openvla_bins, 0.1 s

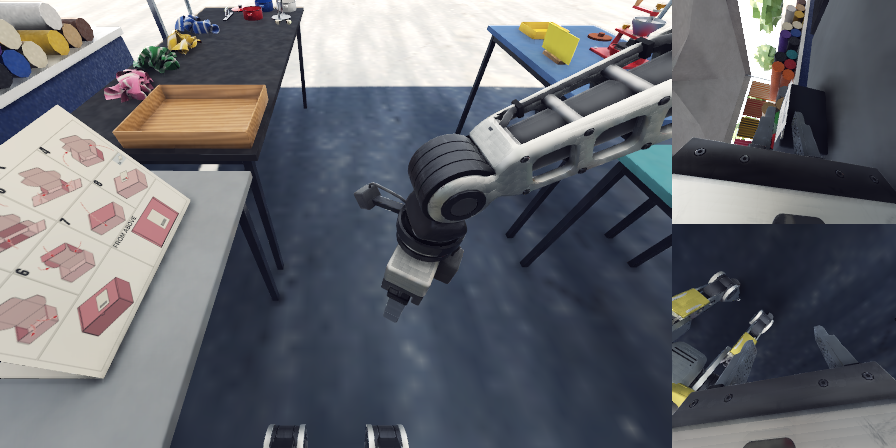R 100 94 398, 0 64 77, 50 -67 56, 80. L -794 90 496, -70 -55 46, 0 64 77, 24. Base. Head 0 50. Camera 516, 0 -64 -77

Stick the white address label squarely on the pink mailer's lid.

128 128 128 128 128 128 186 127 127 128 128 127 128 56 128 128 128 128 128
